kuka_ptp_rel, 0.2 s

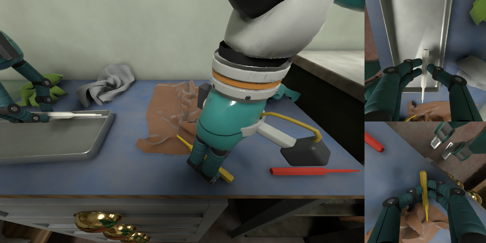R joints 71 39 -76 121 70 -88 -37, 307 -56 840, 0 0 -100, -68 73 0, 7, tips 0 -13 145, 12 10 146, -12 11 146. L joints 108 74 -123 116 95 -51 -123, 396 287 886, 2 0 -100, 100 3 2, 8, tips 0 12 145, 12 -13 147, -12 -14 147. Torso joints 486. Base. Head 0 43. Camera 191 0 1048, 73 0 -68, 0 -100 0

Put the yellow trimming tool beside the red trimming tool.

R: GRIP(0.0)
L: PTP_REL {A1 -1.95, A2 0.41, A3 -0.33, A4 -0.31, A5 -1.61, A6 1.48, A7 -4.19}
L: GRIP(0.0)
